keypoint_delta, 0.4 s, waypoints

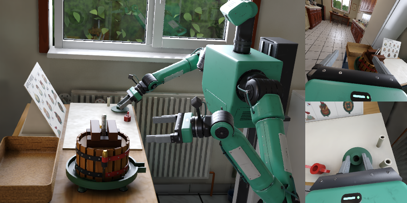R -121 758 2132, -73 65 -22, -28 1 96, 38. L 39 488 1178, -96 20 17, 15 -12 98, 110. Base. Camera 801, 2 32 95, 100 -7 0

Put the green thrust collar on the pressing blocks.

R489412384494501526512500452 L500500499501500501501501501 B500500500
